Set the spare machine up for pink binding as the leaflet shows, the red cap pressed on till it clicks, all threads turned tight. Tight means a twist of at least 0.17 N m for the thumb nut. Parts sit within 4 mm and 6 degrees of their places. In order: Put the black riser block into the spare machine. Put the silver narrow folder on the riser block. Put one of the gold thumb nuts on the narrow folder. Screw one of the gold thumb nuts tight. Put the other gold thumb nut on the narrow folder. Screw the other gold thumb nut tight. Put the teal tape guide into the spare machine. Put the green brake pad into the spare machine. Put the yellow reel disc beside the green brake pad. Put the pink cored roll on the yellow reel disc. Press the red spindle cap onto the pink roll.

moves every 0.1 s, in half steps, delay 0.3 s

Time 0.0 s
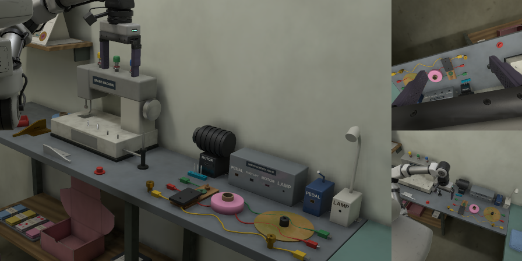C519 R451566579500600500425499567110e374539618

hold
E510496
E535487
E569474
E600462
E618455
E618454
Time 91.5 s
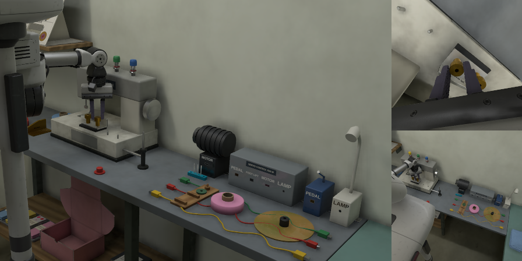C519 R414639701500600501401500489024e345579641

R501500498500574500508
R501500498500522500500
R501500498500458500500e500504500
R501500498500410500500
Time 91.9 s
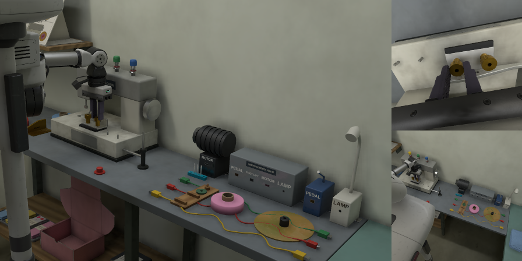C519 R414639701500600501423499564024e345579641

R500500500500386500500
R500498500498382499500
R500500500498380499500
R500500500500380500500e498504499
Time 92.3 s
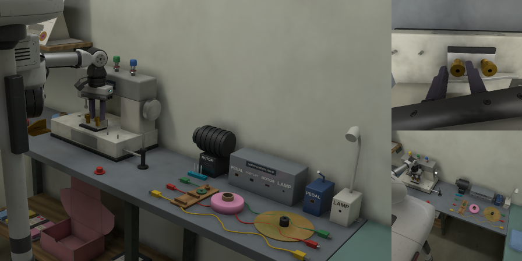C519 R414639701499600501405499531032e345579641

R500500500500382500500
R500500500498382499500
R500500500499382497500
R500500500501390498485
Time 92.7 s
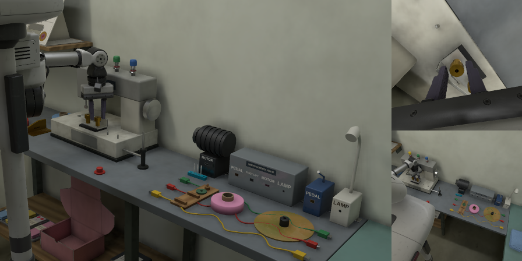C519 R414639701499600501415500447032e345579641

R500500500500428500500
R500500500500478500500
R500500500500542500500
R499500497499592502500
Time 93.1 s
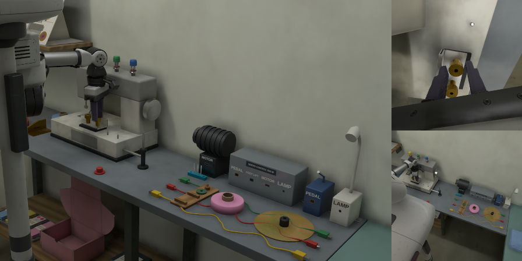C519 R414639701500600501479501402032e345578641

R499500497499616502500
R499500497499620502500
R499500497500620500490
R499500497499620502500
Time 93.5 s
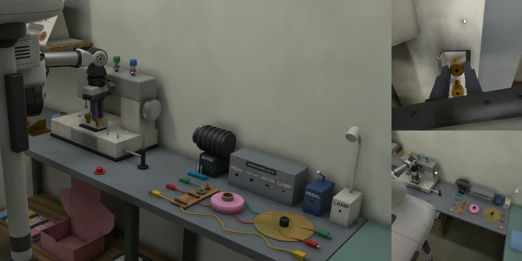C519 R414639701500600501444500417024e345578641

R501500498501620503500
R501500498502620501500
R501500498501622503500e500508500
R501500498499614502500
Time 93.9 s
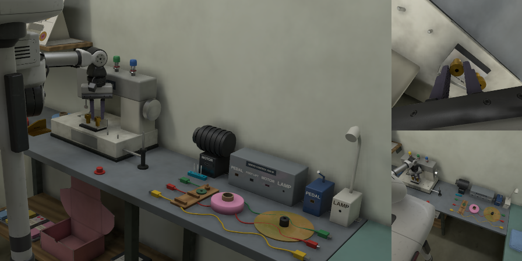C519 R414639701500600501401500488024e345579641

R501500498499572502500
R501500498500528500500
hold
hold
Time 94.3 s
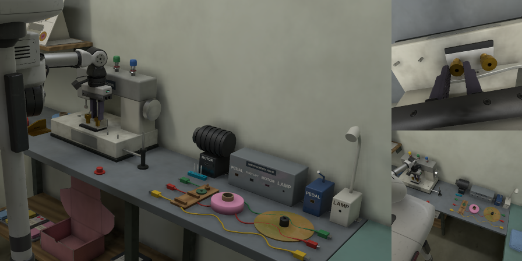C519 R414639701499600501423499564024e345580641

R501500498500502500510
R501500498500494500508
R501500498500454500500
R501500498500410500500
R500500500500386500500
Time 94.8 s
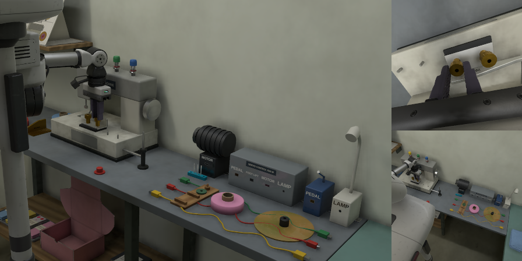C519 R414639701499600501427499568024e345580641

R500500500498382499500
R500500500499382497500
R500500500501380498500
R500500500500380500500
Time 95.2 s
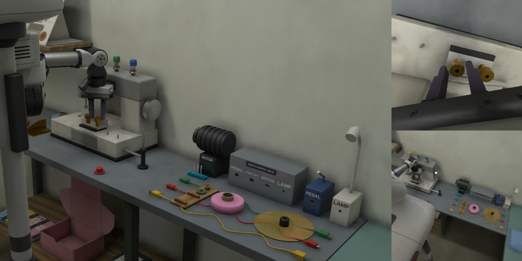C519 R414639701499600501401499510032e345579641

R500500500498382499500
R500500500498382499500e500504500
R500500500500388500485
R500500500500428500500
